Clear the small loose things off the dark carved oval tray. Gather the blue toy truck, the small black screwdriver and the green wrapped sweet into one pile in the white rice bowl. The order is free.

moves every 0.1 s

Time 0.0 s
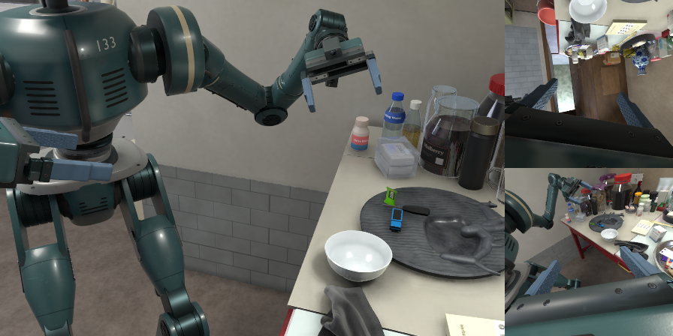C528 R445573396573539556562497421110e347595385 L538577460505539408594468491110e508615548

L500500500500500500460
L504505501502500500460
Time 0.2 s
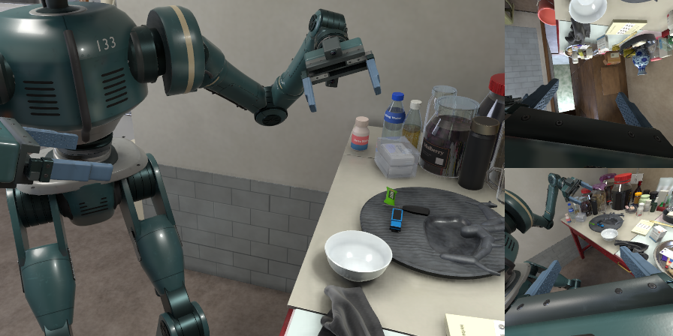C528 R445573396573539556562497421110e347595385 L538577460505539408594468491102e508615548

L509512502506500500460
L516521503510500499460
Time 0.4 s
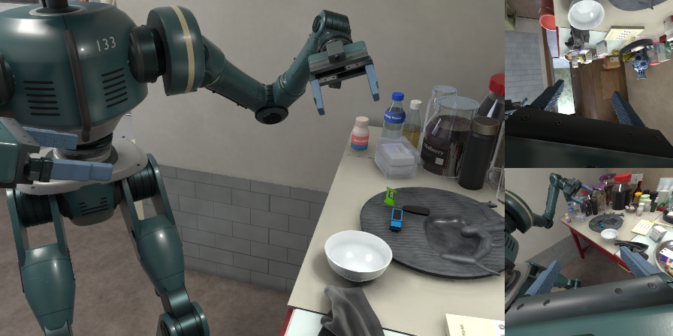C528 R445573396573539556562497421110e347595385 L541581460505545411594468489084e508614548

L523529505514500499460
L527535506516500499460
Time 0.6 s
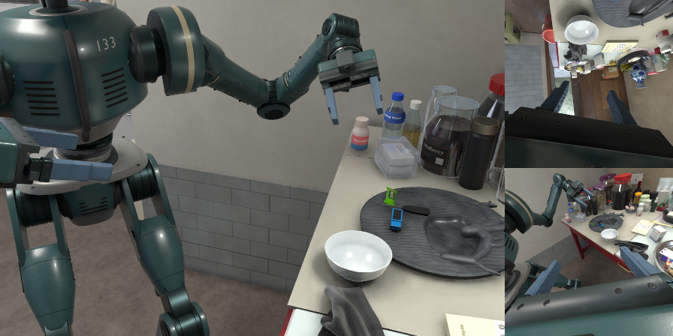C528 R445573396573539556561497421110e347595385 L547588461505554416594469485066e510611549

L529537507516499499467
L529537507517499499500
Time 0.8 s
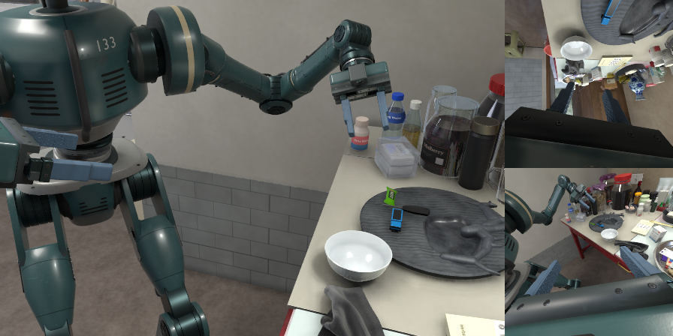C528 R445573396573539556561497421110e347595385 L553596463506564423594470482048e512608550

L528537506517500499500
L526537505517500499500
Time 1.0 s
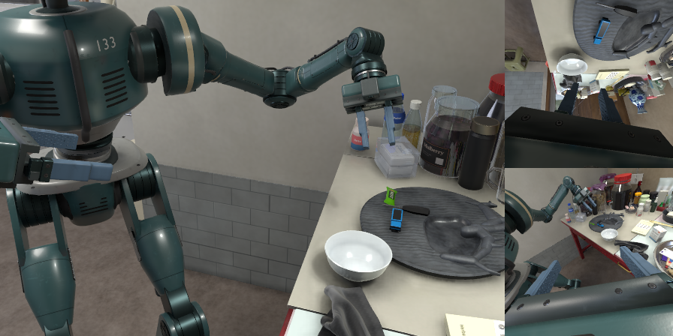C528 R445573396573539556561497421110e347595385 L559604464506574433594472478038e514604551

L524537504517499498500
L521537502516499498500e513478499
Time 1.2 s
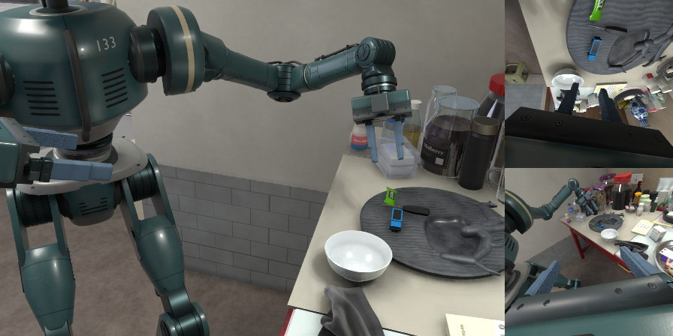C528 R445573396573539556561497421110e347595385 L564613464508581443593474475038e517600550

L517537500516499499500
L513534498516499499500
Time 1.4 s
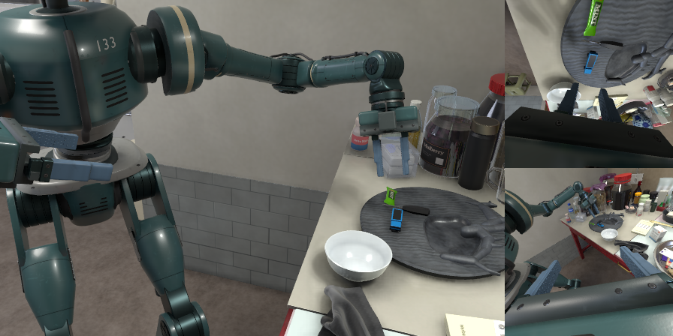C528 R445573396573539556561497421110e347595385 L568621464508588453593477473038e520595550

L507529497516500499500
L504521498513500499500
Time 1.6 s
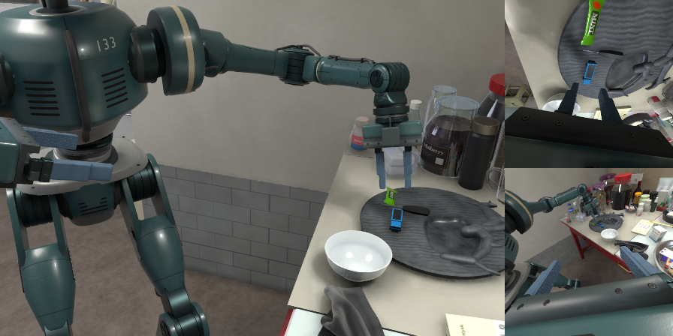C528 R445573396573539556561497421110e347595385 L569627464509593464593480470038e524589547

L502512499508499499500
L500505499504500499500
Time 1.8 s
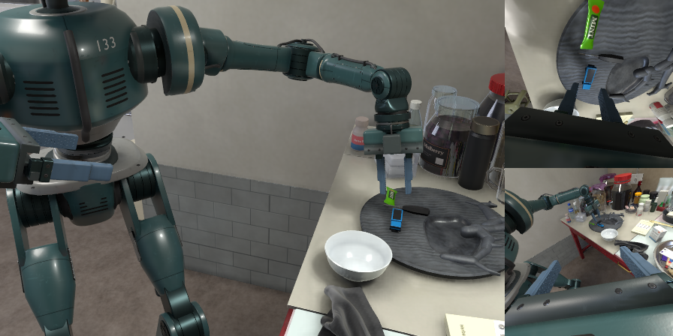C528 R445573396573539556561497421110e347595385 L569629464510595469593480470038e526584546

hold
hold
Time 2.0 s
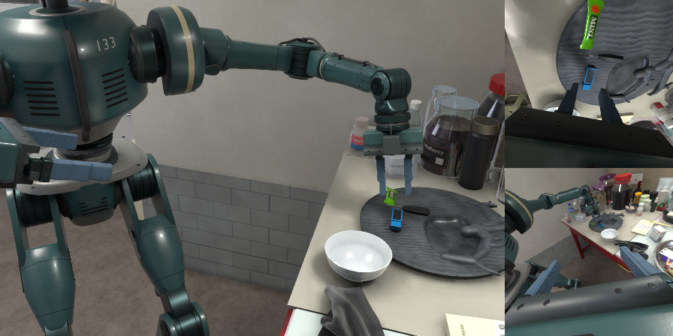C528 R445573396573539556561497421110e347595385 L569629463510595469593480469038e527584545

L500501499
L500508497
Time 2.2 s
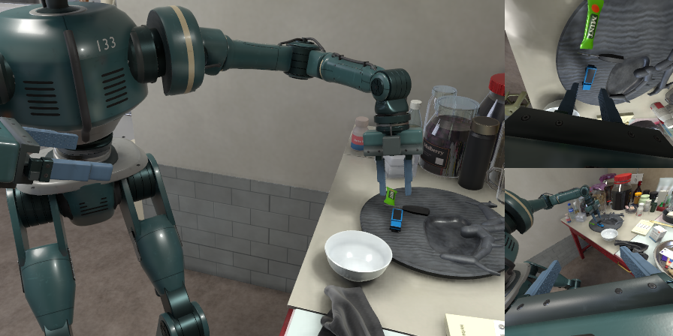C528 R445573396573539556561497421110e347595385 L569630463510595469593480469038e527584545

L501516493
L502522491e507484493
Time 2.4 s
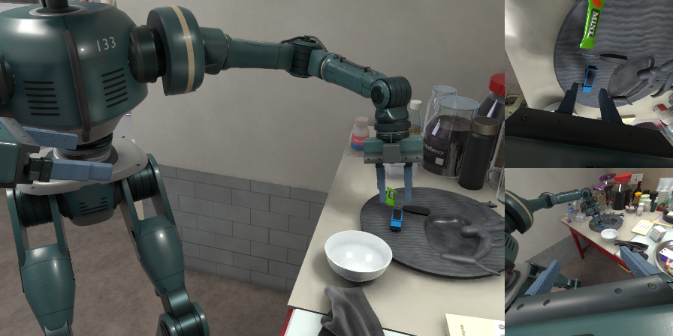C528 R445573396573539556561497421110e347595385 L570634461510595469593480469038e528582544

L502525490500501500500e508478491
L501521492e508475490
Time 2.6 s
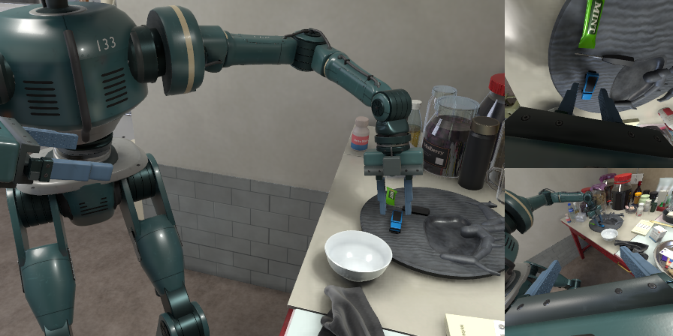C528 R445573396573539556561497421110e347595385 L570640459509595469593481468038e530577542

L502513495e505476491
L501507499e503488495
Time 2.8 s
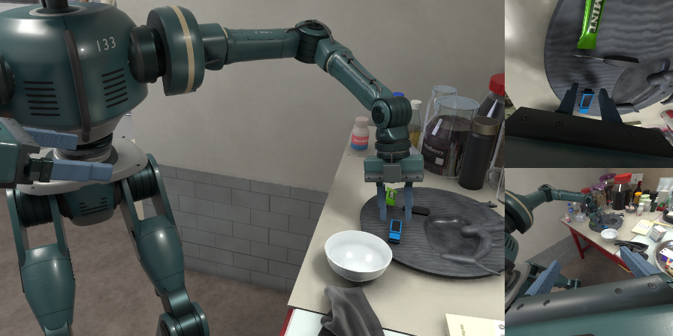C528 R445573396573539556561497421110e347595385 L570642459509595469593480468038e531571540

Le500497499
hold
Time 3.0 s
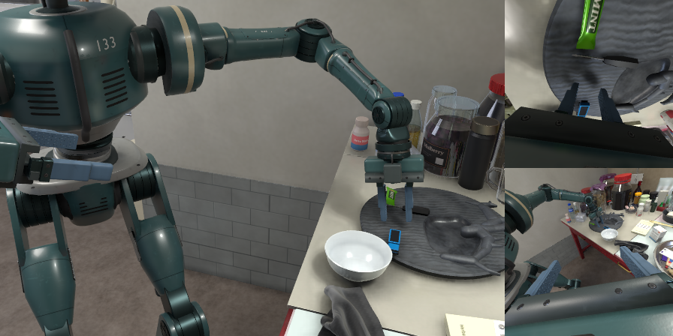C528 R445573396573539556562497421110e347595385 L570642459509595469593481468038e531571540

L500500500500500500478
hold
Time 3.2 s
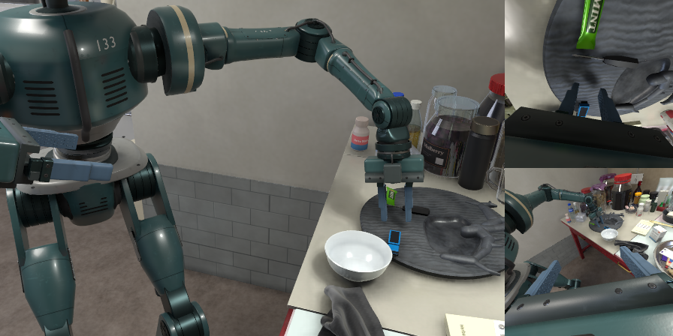C528 R445573396573539556561497421110e347595385 L570642459509595469593481468032e531570540

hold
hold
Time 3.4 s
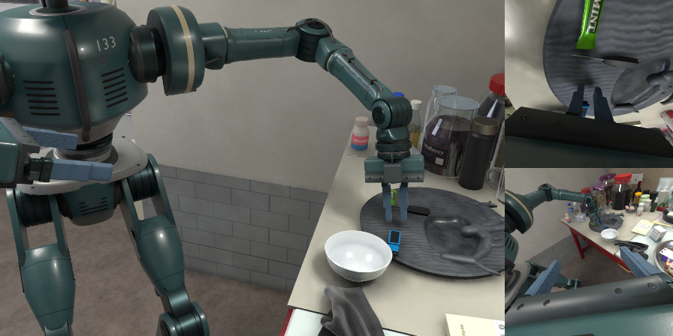C528 R445573396573539556561497421110e347595386 L570642459509595469593481468016e531570540

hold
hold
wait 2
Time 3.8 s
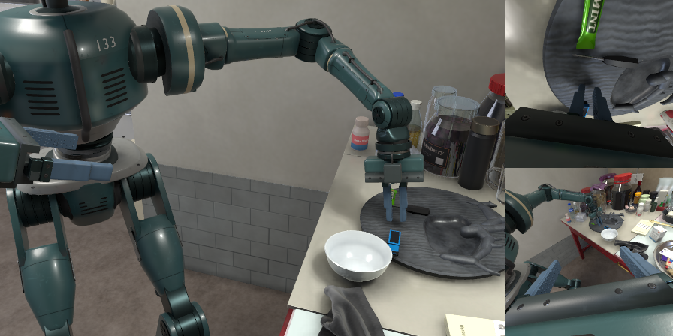C528 R445573396573539556561497421110e347595386 L570642459509595469593481468016e531570540

L500493499500500500522
L499485498
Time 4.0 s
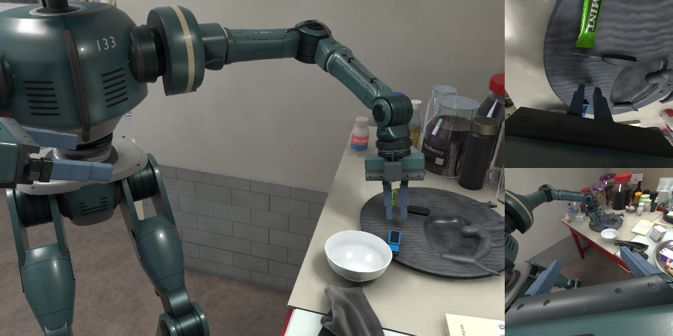C528 R445573396573539556561497421110e347595386 L570640458509595469593480468022e531571540

L496478492499499500500
L493475485
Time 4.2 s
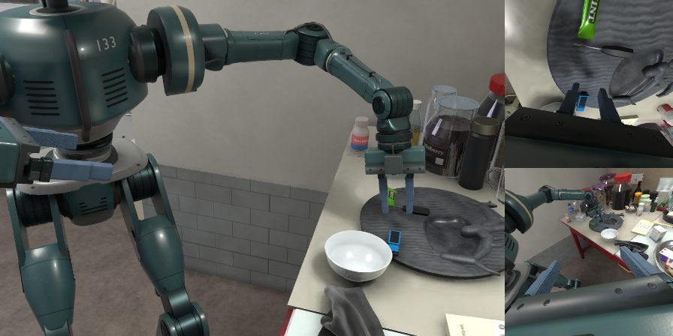C528 R445573396573539556561497421110e347595385 L569635456510594468593480469038e531573541

L489480476e508451479
L486488471
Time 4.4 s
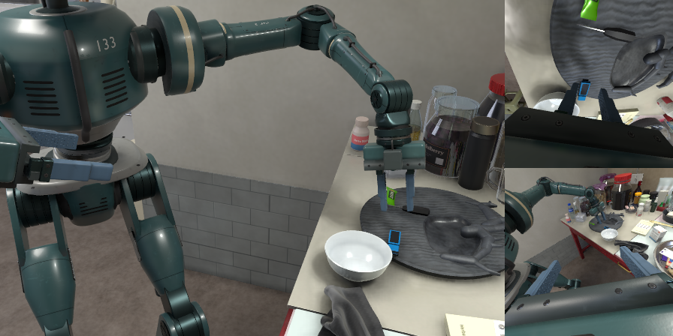C528 R445573396573539556561497421110e347595385 L566631450510594469593480469038e532562536

L487496474
L491498481499500501500
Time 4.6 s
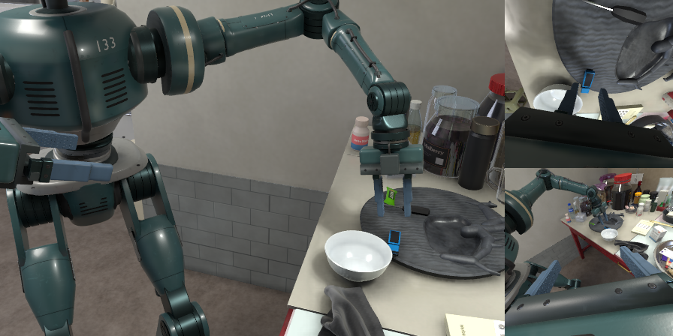C528 R445573396573539556561497421110e347595385 L564631445509595469593481469038e534554530

L495499491
hold
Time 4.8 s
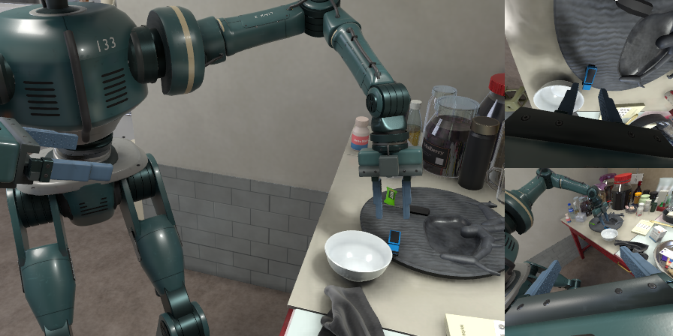C528 R445573396573539556561497421110e347595385 L563630444509594468593481469038e534552527

hold
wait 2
L500500500
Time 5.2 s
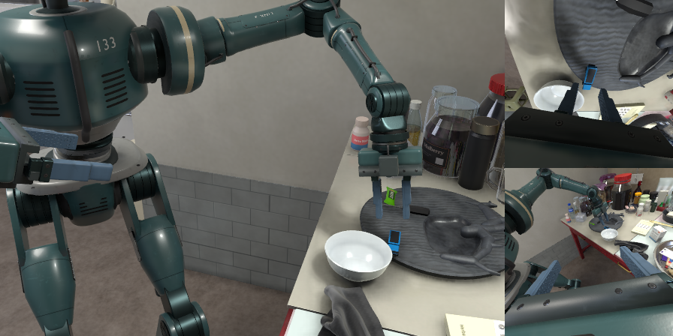C528 R445573396573539556561497421110e347595385 L563630444509594468593481469038e534552528

L501504499
L501512496
